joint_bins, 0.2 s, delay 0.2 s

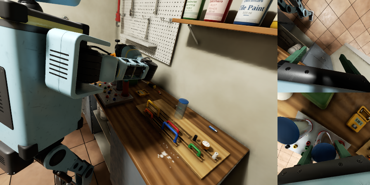R joints 86 22 -76 88 -105 97 49, 496 -94 131, 0 0 -100, 23 -97 0, 70. L joints -12 69 41 134 87 -114 32, 253 447 199, 0 -1 -100, 0 100 -1, 110. Torso joints 502. Base. Camera -287 -562 538, 81 31 -50, 42 -90 12

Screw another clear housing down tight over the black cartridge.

132 129 122 128 132 124 40 162 128 128 128 128 128 128 128 255 128 128 128 128
